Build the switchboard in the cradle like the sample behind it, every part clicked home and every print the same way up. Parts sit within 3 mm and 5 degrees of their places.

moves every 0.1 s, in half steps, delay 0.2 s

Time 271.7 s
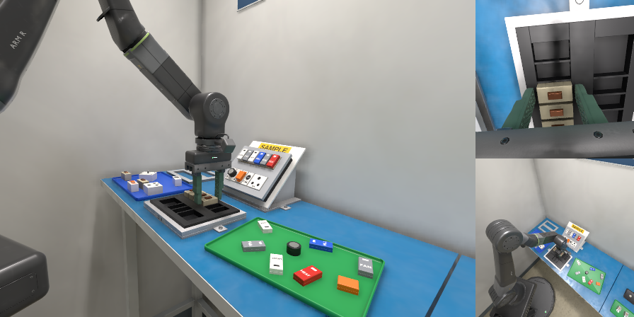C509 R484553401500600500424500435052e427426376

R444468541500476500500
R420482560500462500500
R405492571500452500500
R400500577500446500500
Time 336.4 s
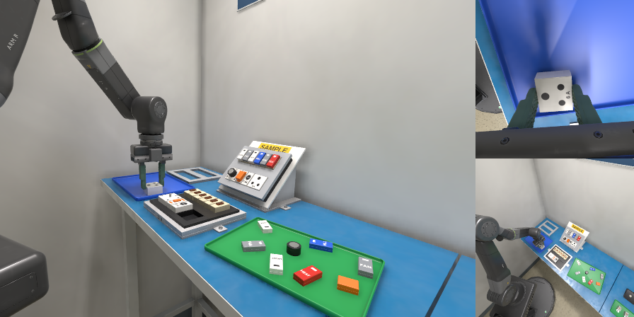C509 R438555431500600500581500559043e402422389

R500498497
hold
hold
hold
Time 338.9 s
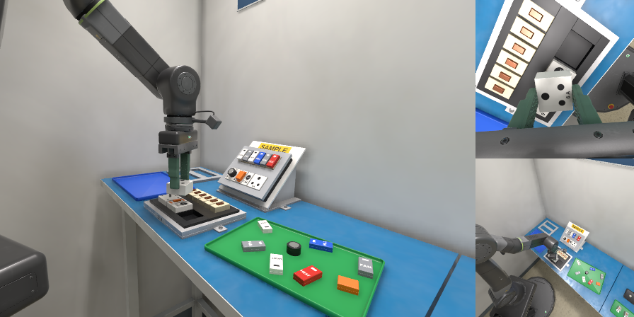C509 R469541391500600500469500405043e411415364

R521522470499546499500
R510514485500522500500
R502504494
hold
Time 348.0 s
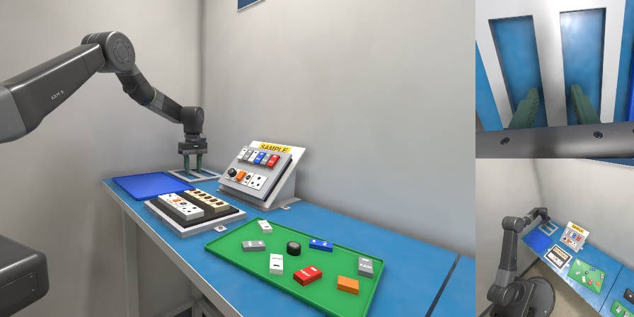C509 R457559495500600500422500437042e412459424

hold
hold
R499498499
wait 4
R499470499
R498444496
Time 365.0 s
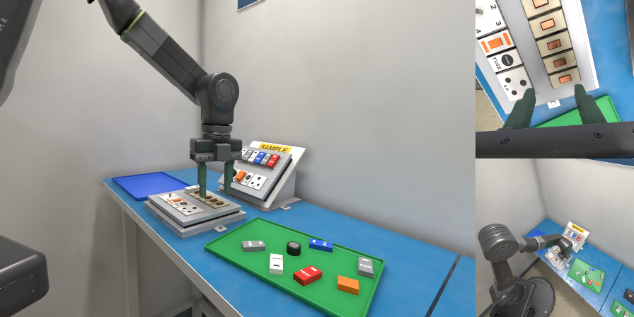C509 R491545384500600501590500543051e426422367

R561508402499528499500
R555518415499526499500
R539522438499520499500
R523518462499512499500
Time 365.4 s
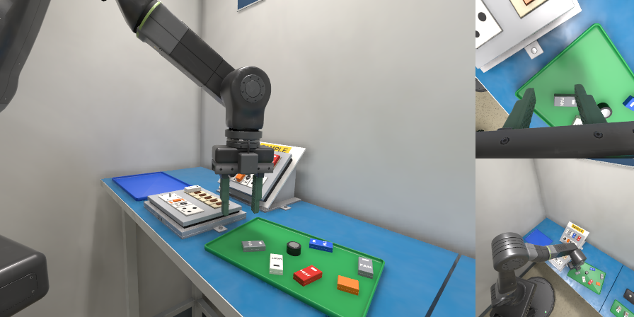C509 R504546364500600501597500526051e436425357

R509510481
R502502494500502500500
hold
hold
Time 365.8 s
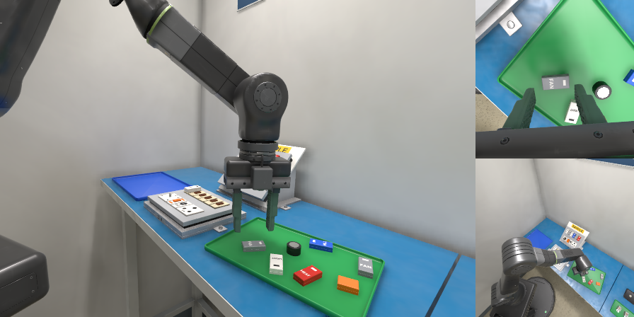C509 R510550355500600500599500516051e442428354

R499512501
R499526501
R499534501
R497532500
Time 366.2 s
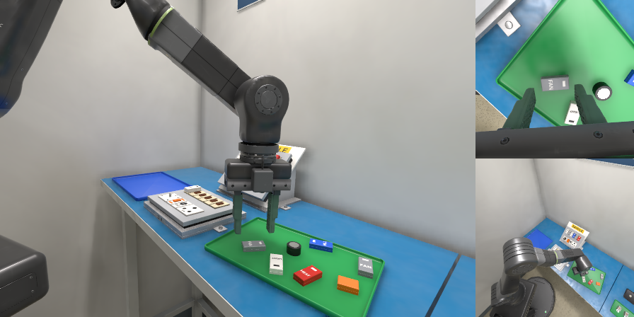C509 R510550355500600500599500515051e443429354

R497524500
R497516500
hold
R499500499
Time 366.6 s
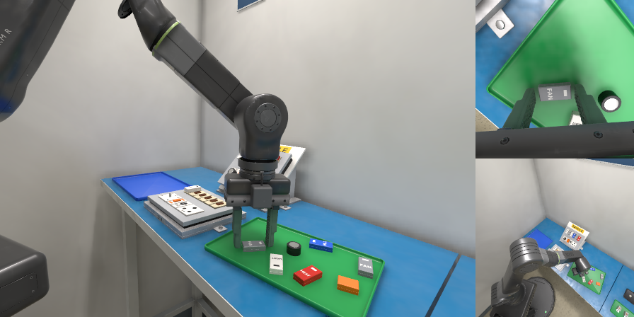C509 R510557355500600500599500515051e446432355

R499498499499498499460
R499498499500498500460
R497498500500500500460
R497498500500500500460
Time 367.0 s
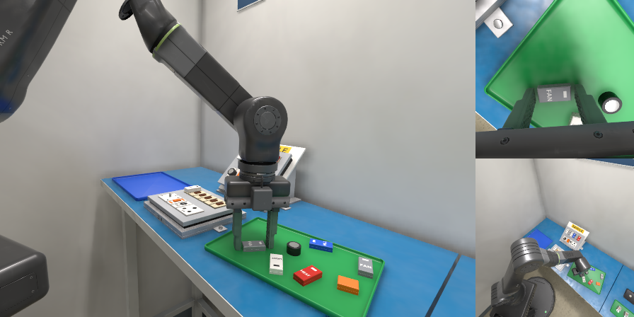C509 R511558355500600500599500516050e447432355

R497498500500500500490
R499498499501500499490
R499498499501500499490
hold
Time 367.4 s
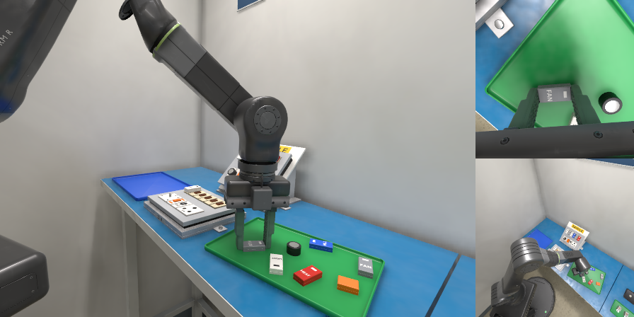C509 R510558355500600500599500516041e447432355

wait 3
R497470500
R496442504
R484430521500494500500
R471438541499488501500
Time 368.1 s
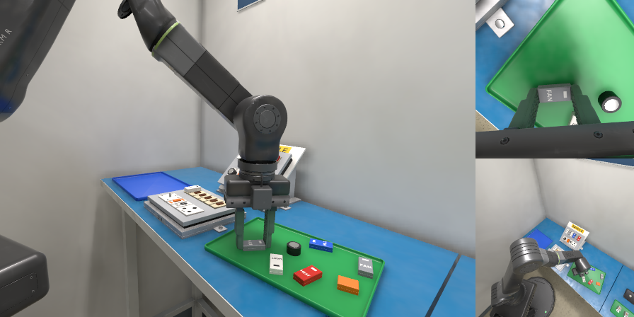C509 R510558355500600500599500516041e445431355

R450460574499480501500
R435484600500474500500
R427496612500470500500
R427498612501470501500
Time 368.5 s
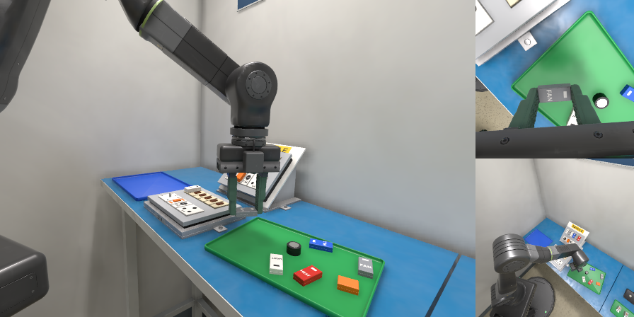C509 R506544361500600500598500522041e435424357

R427500612501470501500
R429498610503470500500
R431502605503470500500
R439506593500472500500
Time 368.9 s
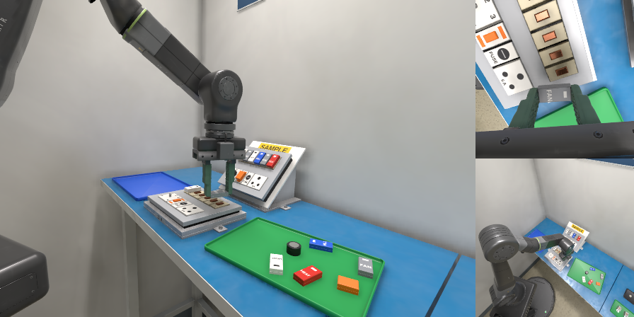C509 R491544385500600499590500543041e425421367

R454514566500480500500
R471518541501486501500
R486512519
hold
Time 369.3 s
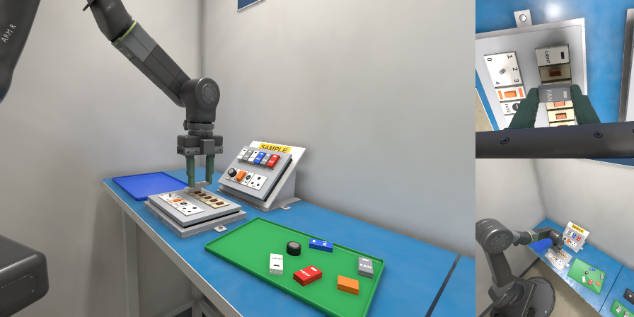C509 R478545407500600499579500561041e419422376

hold
hold
hold
R499506499
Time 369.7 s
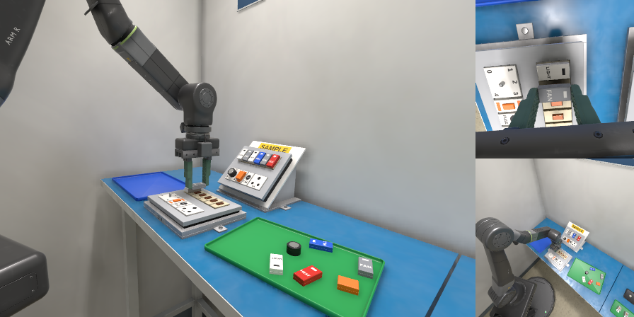C509 R475547411500600500577500564041e419422377

R499512499
R499514499
R499510499
R499510499
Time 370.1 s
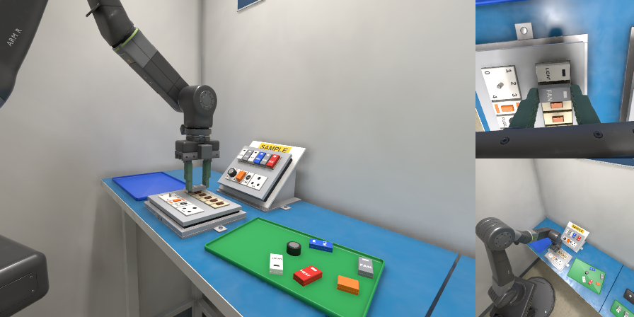C509 R475549411500600500577500564041e420423378

R499510499
R499512499
R499518499
R499522499
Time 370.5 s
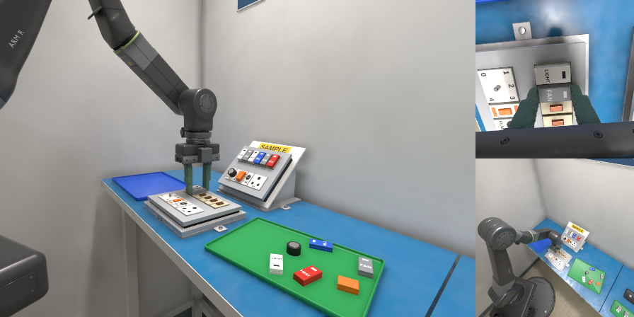C509 R476550411500600500577500564041e421424379

R499524499
R499526499500500500500
R499524499
R499516499
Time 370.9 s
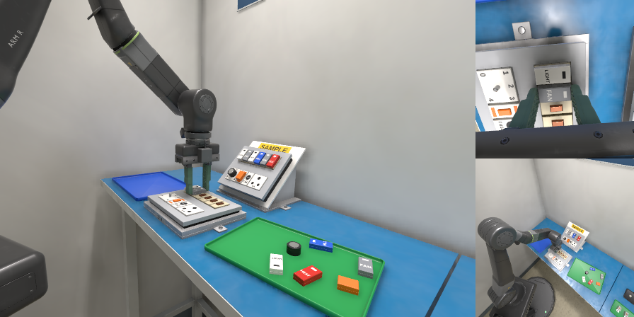C509 R476551411500600500577500564041e421424380

R499506499
R499500499
R499494499
hold
hold
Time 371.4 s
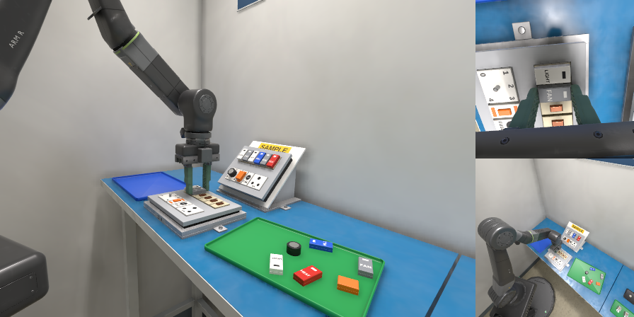C509 R476551411500600500577500564041e421424379

hold
R499506499
R499514499
R499506499
R499500499500500500510
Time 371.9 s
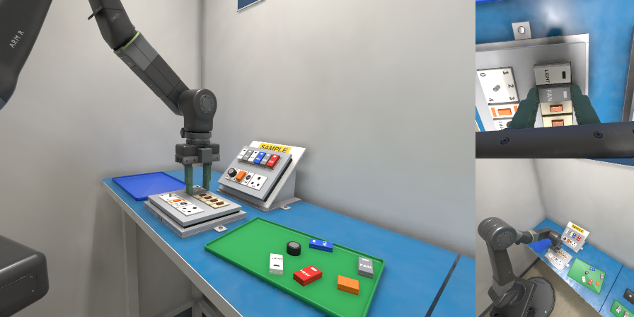C509 R476551411500600500577500564041e421424379

R499498499500500500509
hold
hold
R497494497
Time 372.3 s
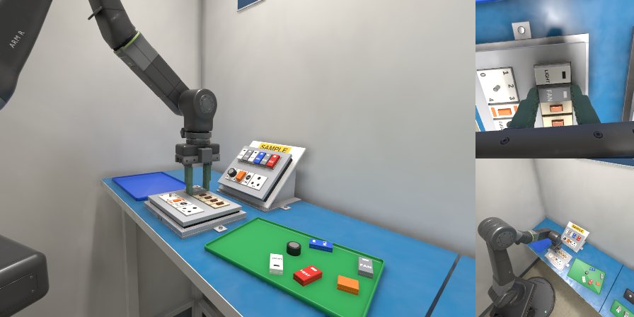C509 R476551411500600500577500564049e421424379

R500480494500502500500
R506466484500508500500
R524470457500530500500
R543482431500554500500
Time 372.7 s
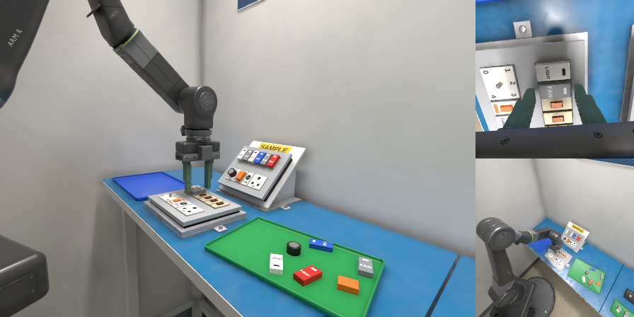C509 R476548410500600500578500563050e420423378

R552492418500574500500
R553496413500586500500
R553498413499590499500
R553500413499590499500
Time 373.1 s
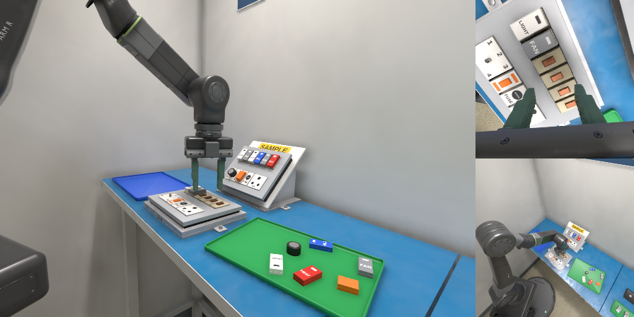C509 R485545395500600500597500524050e423422371

R552500412499592499500
R552498412500592500500
R553498413500590500500
R553500413499590499500
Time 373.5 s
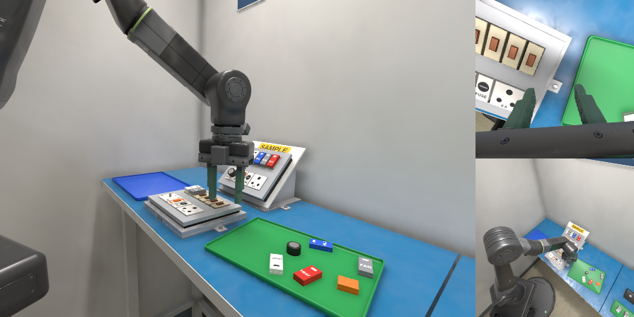C509 R497545376500600500590500457050e430423363

R553500413499592499500
R552502415499592499500
R549510418500590500500
R545518425500584500500
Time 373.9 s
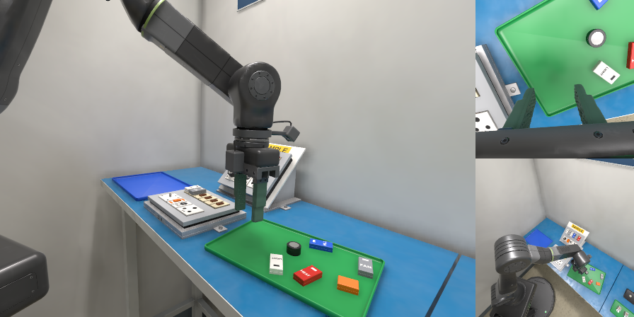C509 R508545360500600500550500414050e438425355

R535520443499564499500
R523518462499542499500
R510510482499520499500
R501504493500506500500
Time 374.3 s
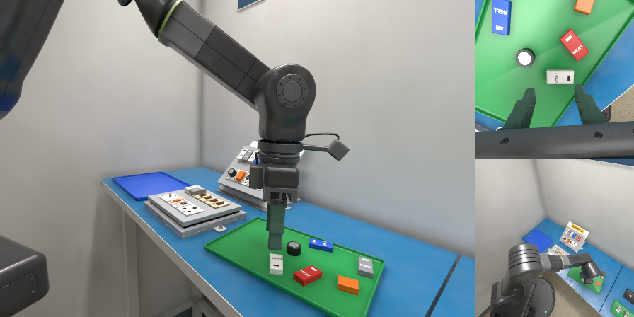C509 R518548344500600500493500400050e446430349

R497498500
hold
hold
hold
R500506500500500500497
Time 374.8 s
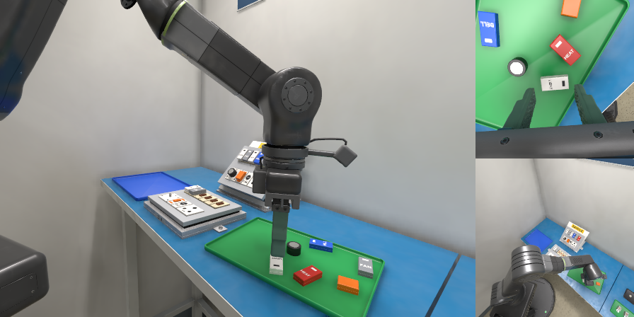C509 R519550342500600500484500401050e448432348

R501516499
R501520499
R499520499
R497520500
R497518500
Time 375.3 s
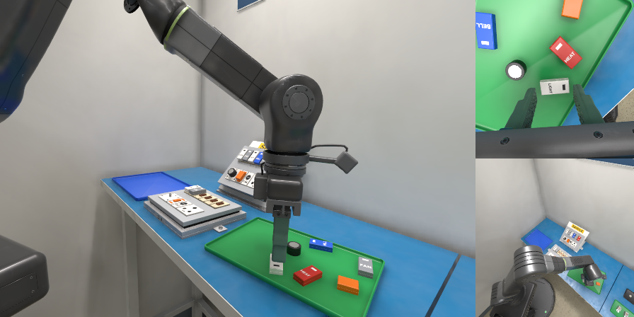C509 R520552341500600500484500401047e450433348

R497516500
R497512500
R499508501
R499506501
